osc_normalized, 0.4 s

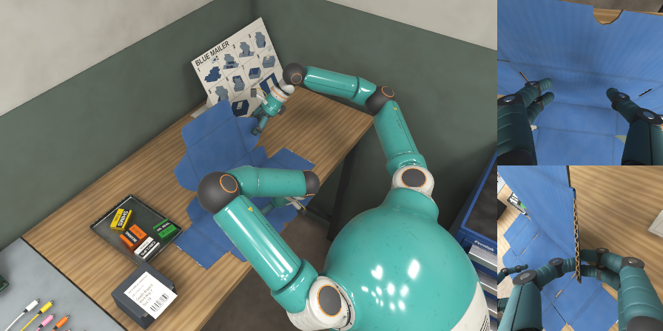R 611 -135 151, 26 55 -80, 69 -68 -24, 0, tips 0 -9 129, 12 6 132, -12 6 129. L 436 -16 32, 57 -1 -82, -7 100 -7, 80, tips 0 49 146, 12 -48 147, -12 -48 147. Base. Camera -80 635 1053, 47 -52 -72, -74 -67 0

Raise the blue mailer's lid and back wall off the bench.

[-0.088, -0.045, -0.004, 0.000, 0.000, 0.000, 1.00, 0.000, 0.000, 0.000, 0.000, 0.000, 0.000, 0.000, 0.000, 0.000, 0.000, 0.000, 0.000, 0.000, 0.000, 0.000, -0.28, 0.000, 0.000, 0.000, 0.000, 0.000, 0.000, 0.000, 0.000, 0.000, 0.000, 0.000, 0.000]
